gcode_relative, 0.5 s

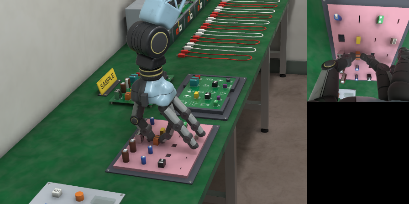R 568 334 28, 1 0 -100, -98 -19 -1, 10, tips 0 -18 176, 30 117 164, 0 16 178, -30 115 165. Camera -110 1329 736, 50 -74 -45, -85 -52 -9

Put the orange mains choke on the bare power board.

G91 G1 X-0.1 Y-1.2 Z20.6 A0.0 B0.0 C0.0 S0.0
M100 (index) 0.0 -2.6 1.7
M100 (ring) 0.0 3.0 -2.7
